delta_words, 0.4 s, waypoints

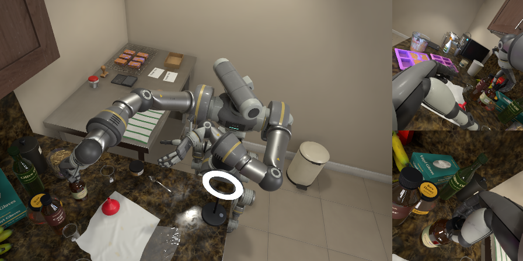R -356 773 535, 1 100 0, -92 0 39, 20, tips 12 23 104, 17 55 105, 3 56 106, -10 49 102, -23 50 92. L -58 730 647, -95 30 -3, -3 3 100, 81, tips 13 11 103, 18 -89 104, 3 -89 106, -11 -90 102, -24 -88 86. Camera 969, 7 68 73, 100 -10 0

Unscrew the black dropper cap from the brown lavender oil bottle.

R left 7 down 64 near 4 tipaway 0 close 15t501518494i500488496m501491496r500500500l500500500 L up 1t500499500i500500500m500500500r500500500l500500500
